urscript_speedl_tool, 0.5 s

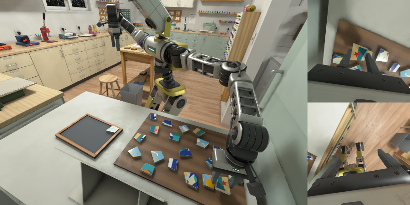R -249 214 989, 0 100 0, -46 0 89, 110. L 240 451 231, 0 100 0, -97 0 25, 42. Base. Camera 510, 2 55 83, 100 -4 0

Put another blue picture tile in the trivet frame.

speedl(in_tool([0.000, 0.000, 0.000, 0.00, 0.00, 0.00]), a=5) # right
rq_move(0) # right
speedl(in_tool([-0.073, 0.245, -0.007, 0.00, 0.00, -0.54]), a=5) # left
rq_move(171) # left
set_base([0.000, 0.000, 0.000])
